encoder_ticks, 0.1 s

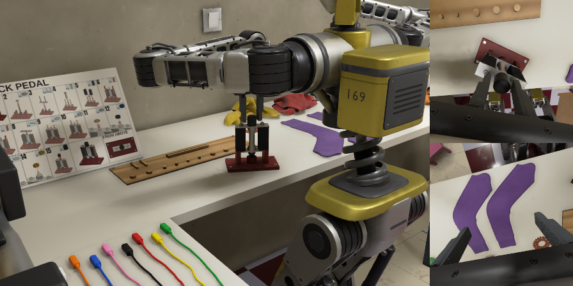R joints 100 78 -79 132 -74 104 -124, 299 -291 1052, 0 0 -100, 0 100 0, 110. L joints 86 28 -83 125 90 -96 -102, 307 56 971, 0 0 -100, -32 -95 0, 36. Torso joints 412. Base. Camera -619 805 1347, 78 -52 -36, -57 -82 -3
3190,2939,1152,3548,1209,3235,634,110,3023,2361,1104,3468,3071,952,892,36,412,0,0,2048

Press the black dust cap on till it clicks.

3190,2939,1152,3548,1209,3235,634,110,3023,2362,1105,3468,3071,952,891,36,412,0,0,2048
